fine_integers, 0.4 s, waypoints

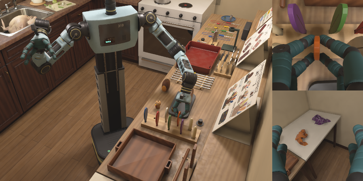R 437 -450 550, 95 -19 -24, -23 -97 -13, 112, tips 19 -66 131, 19 66 131, -19 66 131, -19 -66 131. L 605 215 110, 40 -43 -81, -73 -68 0, 3, tips 19 8 130, 19 -10 131, -19 -10 131, -19 9 131. Base. Camera 1558 -401 1168, -74 27 -62, 35 94 -1
43668,-45044,54962,24112,-4011,19036,11170,1858,-6585,13116,1857,6570,13121,-1857,6570,13121,-1857,-6569,13122,60515,21498,11043,25490,-11083,8279,267,1861,849,13042,1857,-1038,13063,-1857,-1028,13112,-1857,850,13109,0,0,0

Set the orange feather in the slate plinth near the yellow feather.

43650,-44997,54986,24103,-4012,19044,11170,1858,-6583,13116,1857,6567,13122,-1857,6567,13122,-1857,-6567,13122,60511,21491,11927,25500,-10929,8310,0,1862,-31,12616,1857,494,12306,-1857,672,12303,-1857,-781,12224,-2,-19,-8
